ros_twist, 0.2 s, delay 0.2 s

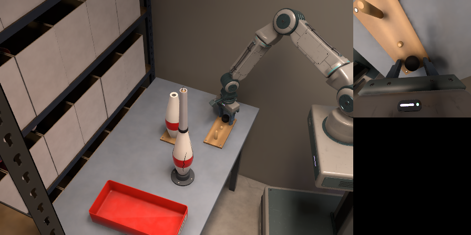R 497 -239 26, 0 -1 -100, 72 -69 0, 59. Base. Camera 531 1066 1325, 11 -70 -71, -99 -15 -1

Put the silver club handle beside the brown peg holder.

twist: {linear: {x: -0.001, y: 0.000, z: 0.062}, angular: {x: 0.00, y: 0.00, z: 0.00}}
gripper: {position: 0.059}
cmd_vel: {linear: {x: 0.000, y: 0.000}, angular: {z: 0.00}}
